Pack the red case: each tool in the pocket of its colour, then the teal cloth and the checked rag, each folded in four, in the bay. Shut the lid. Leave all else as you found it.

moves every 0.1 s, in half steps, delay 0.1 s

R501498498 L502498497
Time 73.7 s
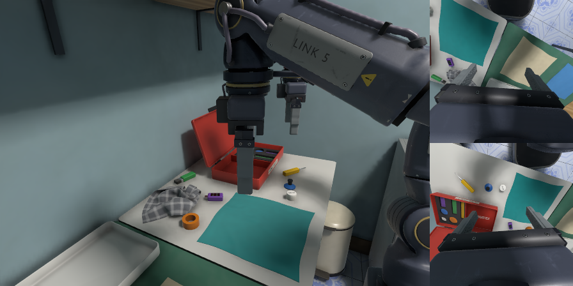C521 R553552411500600500483500401110e622512378 L511545333500600500483500401110e562520283

L502500497
R502500497
Re503490499 Le503488495
Re504484498 Le504478493
Re504478498 Le508472491
Re504478498 L501500498e508472491
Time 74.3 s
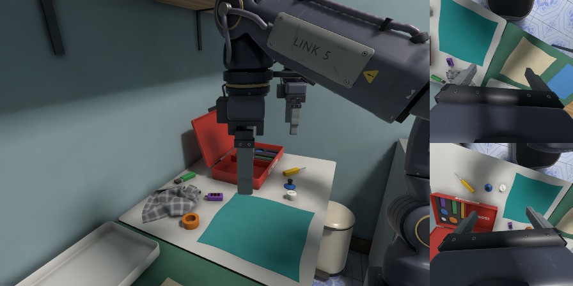C521 R553552410500600500483500401110e622509378 L511546333500600499483499401110e563516282

Re504474498 Le507468490
Re504470498 Le507464490
Re504468498 Le508460488
Re504464498 Le508456488
Re504460498 Le507454490
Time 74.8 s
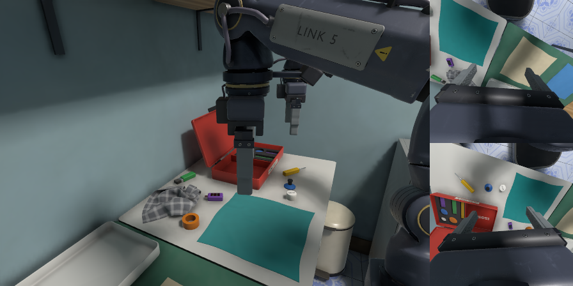C521 R553552411500600500483500401110e623501377 L511546333500600500483500401110e565507279

Re504458498 Le505452492
Re501456498 Le505450492
Re500456500 Le504452493
Re500456500 Le503454495
Re498456499 L501500498e502454497
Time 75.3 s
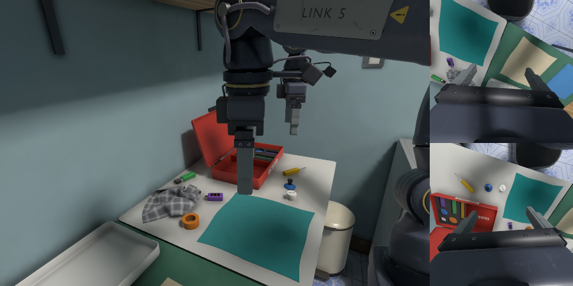C521 R553552410500600500483500401110e624490377 L511546333500600500483500401110e566494277

Re497456501 Le502454497
Re496456502 Le499454497
Re494456501 Le499456497
Re492456502 Le500456500
Re492456502 Le499458502
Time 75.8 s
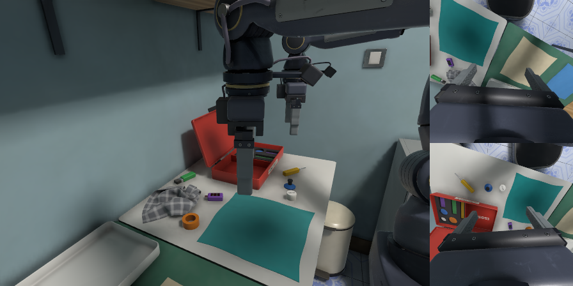C521 R553552411500600500483500401110e622479377 L511546333500600500483500401110e566483277

Re492456505 Le499456502
Re490456505 Le496458502
Re490456505 L502498497e497458505
Re487456506 Le497460505
Re488460507 Le497462505
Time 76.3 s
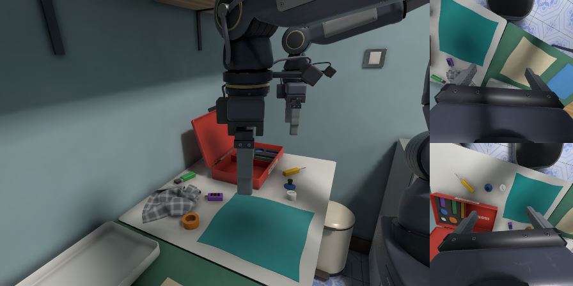C521 R553552411500600500483500401110e620468378 L511546333500600499483499401110e565472278

Re490466505 Le495468504
Re491474503 Le495476504
Re493478503 L501496498e498480503
R501496498 Le498484503
hold
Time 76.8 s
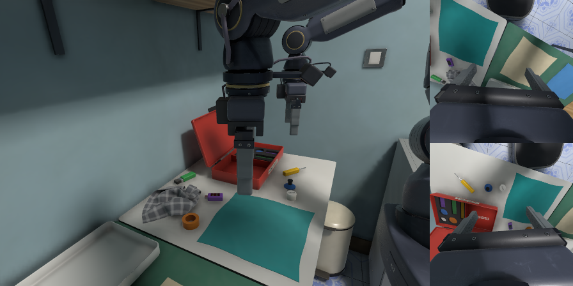C521 R553552411500600500483500401110e617461380 L511546333500600500483499401110e564466279

Re497492501 Le499492502
hold
hold
hold
hold
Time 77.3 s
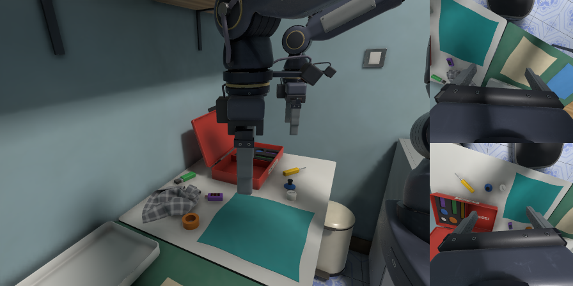C521 R553552411500600500483500401110e617460380 L511546333500600500483500401110e564465279

B500499499
B503492493
B507480483
B511466472
B514454462
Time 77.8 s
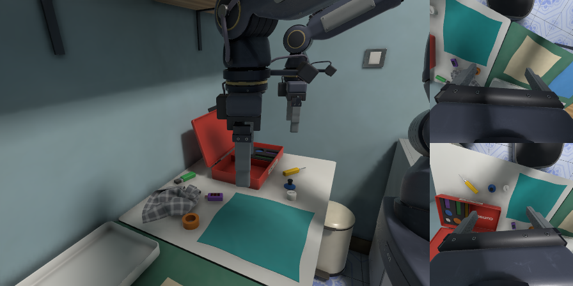C521 R556551420500600500479500402110e619460387 L511545344500600500479500402110e562465289

R504500505 B516445455
B517439449
B518436447
B518436447
B518438449
